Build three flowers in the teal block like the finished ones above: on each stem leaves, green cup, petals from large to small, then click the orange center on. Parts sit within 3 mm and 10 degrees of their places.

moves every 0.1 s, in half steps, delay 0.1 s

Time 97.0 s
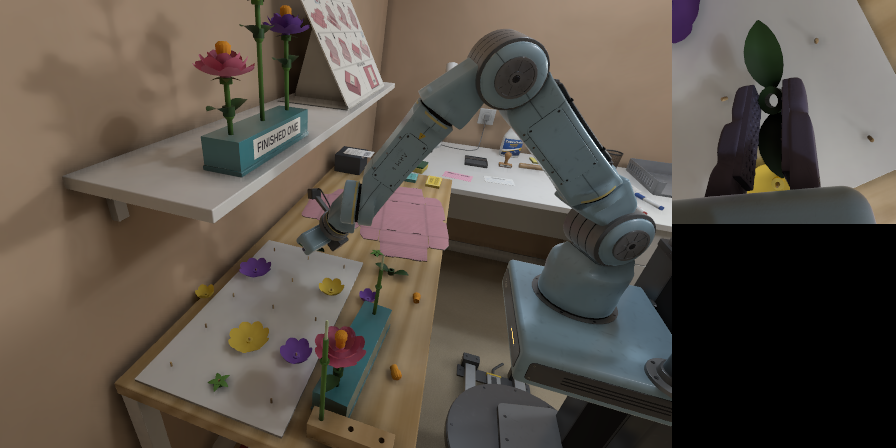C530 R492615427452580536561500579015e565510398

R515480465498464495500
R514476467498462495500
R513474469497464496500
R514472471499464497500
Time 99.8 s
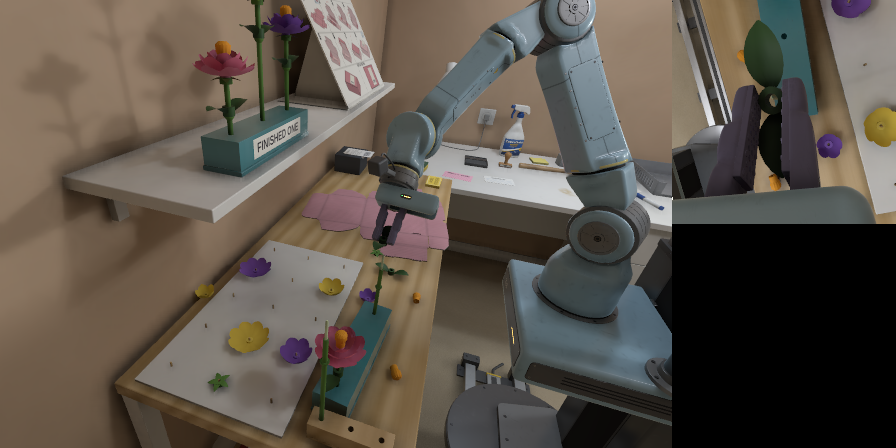C530 R523580380470572437409499542015e598494437

hold
hold
hold
R501508498501500503500
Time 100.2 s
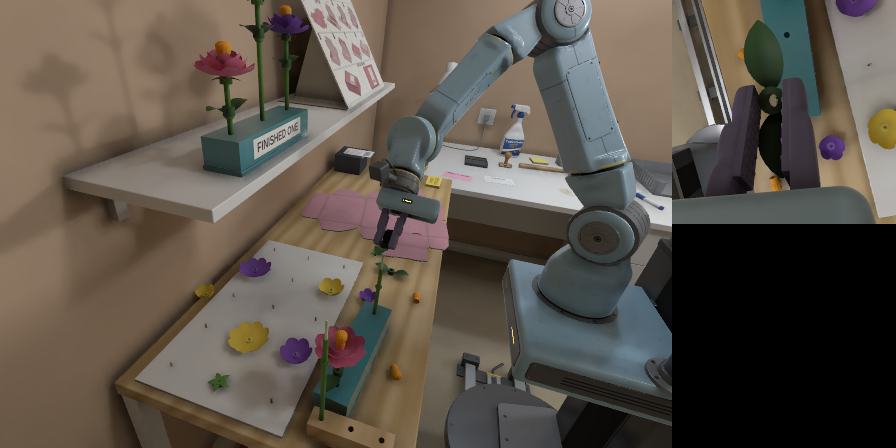C530 R524581379471572437409499541015e597494438

R502516496503500504500
R501520498
R500520500
R499522502
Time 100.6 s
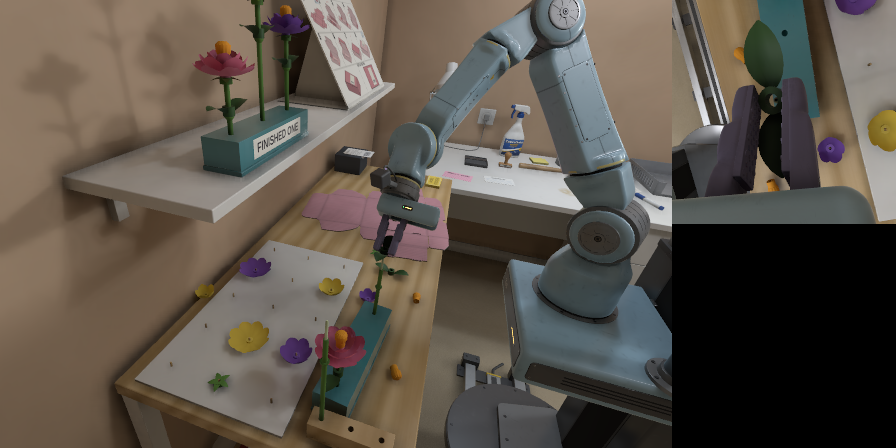C530 R524584379470572438409497541015e596495439

R500522500
R500518500
R500514500
hold
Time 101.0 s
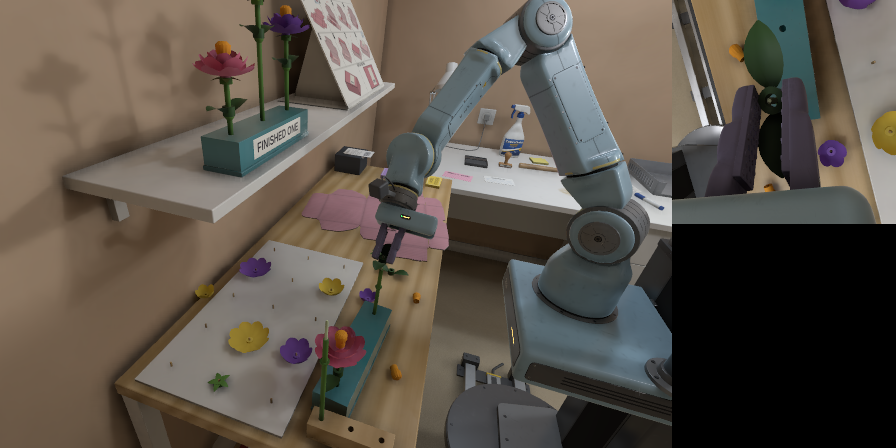C530 R524589379470572438409497541015e592498442

hold
hold
R500504500494500504500
R502506501486500506500
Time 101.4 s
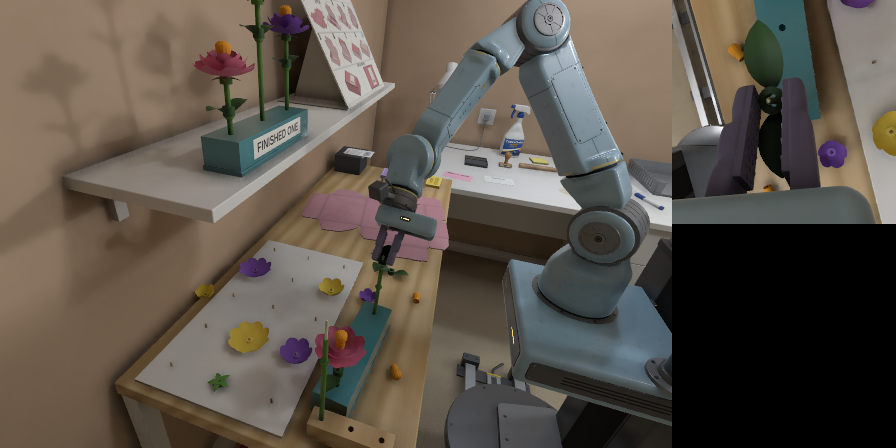C530 R524589379469572438409497541015e592499442

R502506505480500508500
R500504504482500509500
R501504503486500506500
R501506503491500505500
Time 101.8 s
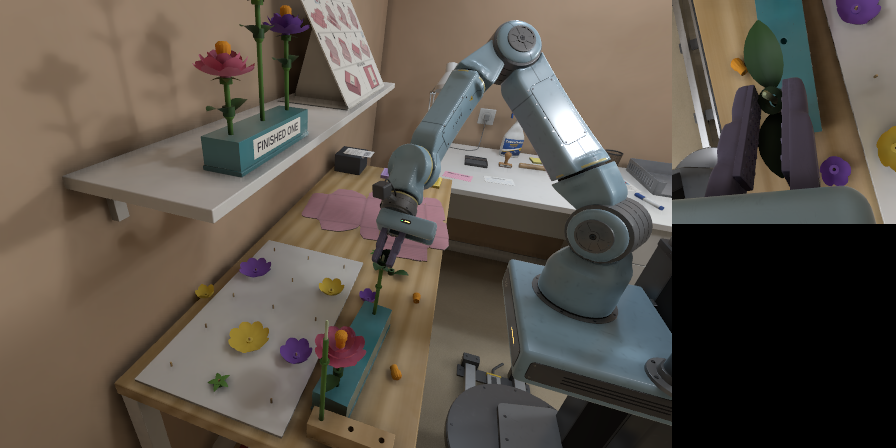C530 R524591380465561429409497542015e590509458

R501508503
R502508501
R502506501
R499506502501500498500
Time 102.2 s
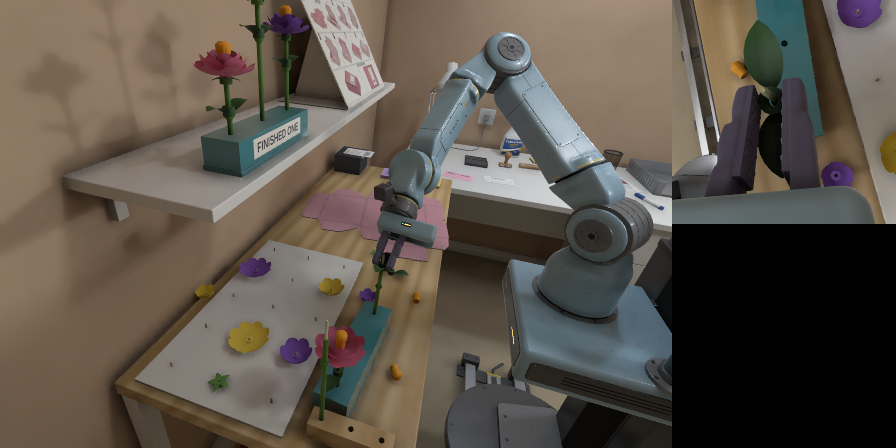C530 R525592380465559427409497542015e590514464

R498508499509500495500
R498506495517498493500
R499502493521500490500
R497502496518500491500
